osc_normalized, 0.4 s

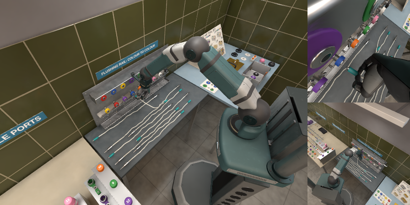R 633 -176 149, 39 48 -78, -36 -70 -62, 0, tips 18 37 106, 19 54 108, 7 44 63. Base. Camera 335 516 983, 18 -63 -75, -96 -28 1

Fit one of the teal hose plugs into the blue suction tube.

[0.008, -0.005, 0.000, -0.005, 0.006, -0.006, 1.00, 0.000, 0.000, 0.000, 0.000, 0.000, 0.000, 0.000, 0.000, 0.000, 0.000, 0.000, 0.000]
